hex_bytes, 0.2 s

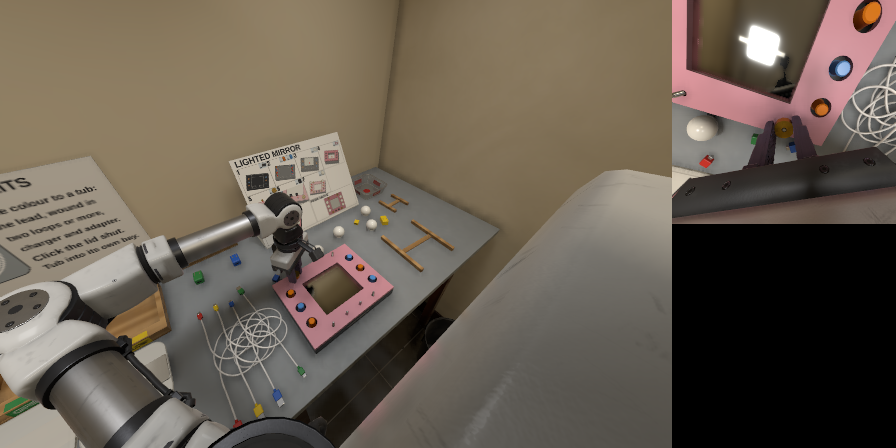R -114 524 398, 0 100 0, -33 0 -94, 23. Base. Head -38 40. Camera 573, 0 65 76, 100 0 0

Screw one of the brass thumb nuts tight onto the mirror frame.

80080380180580FDB4E08800800800800800
